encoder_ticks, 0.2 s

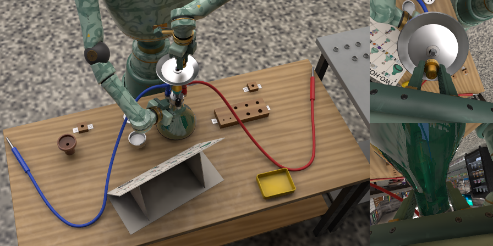R joints 43 9 -61 38 141 -95 93, 389 -7 141, -42 81 -41, -89 -46 1, 57. L joints 115 9 -114 98 133 -82 150, 403 4 411, 0 1 -100, -71 70 1, 27. Torso joints 450. Base. Camera 1442 -379 1719, -51 20 -84, 32 95 3
2534,2156,1359,2480,3658,968,3104,57,3352,2153,755,3169,3561,1117,3754,27,450,0,0,2048

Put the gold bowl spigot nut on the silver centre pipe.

2532,2159,1358,2488,3657,971,3107,51,3353,2153,755,3170,3561,1117,3754,21,450,0,0,2048
